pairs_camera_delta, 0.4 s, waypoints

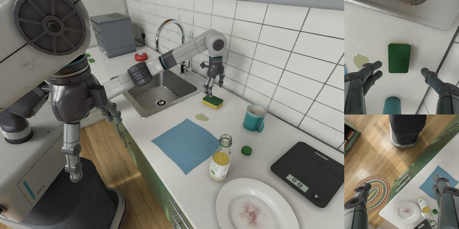R -153 54 343, -2 75 66, 18 -65 74, 126, tips 0 -75 146, 12 74 147, -12 74 147. L 219 -130 856, 14 74 66, 71 -54 46, 83, tips 0 51 146, 12 -49 147, -12 -49 147. Camera 560, -4 -76 -65

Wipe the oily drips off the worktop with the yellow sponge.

R: position x=+0 y=+0 z=+1 | L: position x=-3 y=+34 z=+29 rotation rx=+0.5 ry=-0.1 rz=+0.1 grip=-20 thumb thumb_x=+0 thumb_y=-15 thumb_z=-1 index index_x=+0 index_y=+11 index_z=+0 middle middle_x=+0 middle_y=+11 middle_z=+0
